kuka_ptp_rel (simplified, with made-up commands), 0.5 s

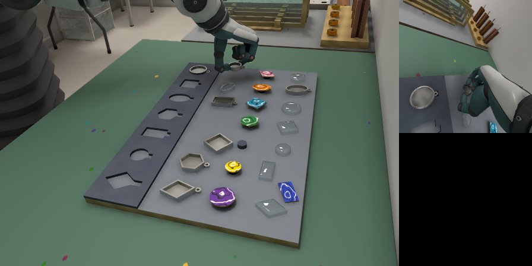R joints 34 5 57 21 -57 -28, 616 -241 32, 0 0 -100, 94 35 0, 15, tips 17 26 106, 17 68 108, 6 44 65, -9 41 58, -21 41 53. Torso joints 433. Base. Camera 414 -938 380, 12 80 -59, 98 -20 -8

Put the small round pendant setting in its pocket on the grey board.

PTP_REL {A1 -15.00, A2 10.88, A3 21.18, A4 8.99, A5 -5.66, A6 3.95}
GRIP(0.1)
SET_middle({middle_x 0.0, middle_y 0.5, middle_z -1.1})
SET_ring({ring_x -1.0, ring_y 0.7, ring_z -0.7})
